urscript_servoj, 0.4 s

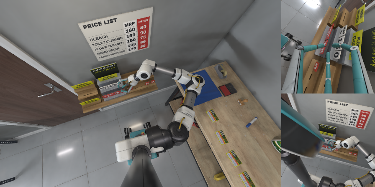R joints 78 47 -73 112 -84 60 -123, 473 47 132, 11 65 -75, 99 1 16, 31, tips 0 -22 199, 19 11 199, -18 11 199. Torso joints 356. Base. Camera 63 -21 956, 36 -9 -93, -24 -97 0
servoj([1.3617, 0.8261, -1.2814, 1.9609, -1.4625, 1.0465, -2.1554])
rq_move(210)
set_thumb([0.000, -0.022, 0.199])
set_index([0.019, 0.011, 0.199])
set_middle([-0.018, 0.011, 0.199])
set_torso([0.356])
set_base([0.000, 0.000, 0.0000])

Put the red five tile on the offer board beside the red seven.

servoj([1.4656, 0.8511, -1.2127, 2.0673, -1.3924, 1.1318, -2.0243])
set_index([0.020, 0.012, 0.199])
set_middle([-0.019, 0.011, 0.199])
set_base([0.000, 0.000, 0.0001])
